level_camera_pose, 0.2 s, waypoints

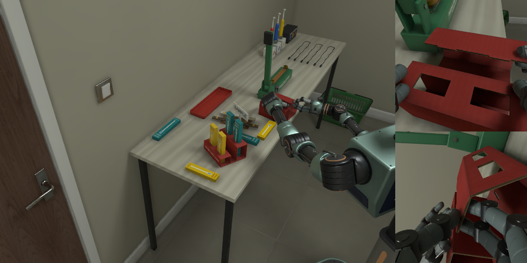R 538 1042 1606, -87 7 49, 19 96 20, 0, tips 0 -8 145, 12 10 147, -12 3 146. L 426 1025 1589, 33 54 77, 90 7 -43, 115, tips 0 67 146, 12 -66 147, -12 -65 146. Base. Camera 1130, 0 61 79, 100 0 0
R635761651413507549519596520000t500500500i500500500m500500500 L606756647533554577590507457115t500500500i500500500m500500500 B500500500

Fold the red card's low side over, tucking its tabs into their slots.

R633764650415512551537583541001t500523487i500476488m500484491 L607760647532556577590508457113m500504501
